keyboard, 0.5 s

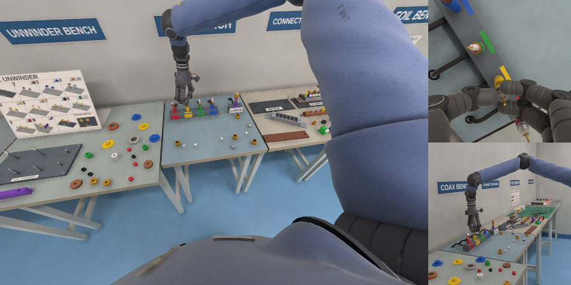R -157 470 695, -4 100 -8, -38 -9 -92, 0, tips 0 -13 155, 15 9 158, -15 8 158. Base. Camera 567, 0 76 64, 100 0 0

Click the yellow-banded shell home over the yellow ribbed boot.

> r17
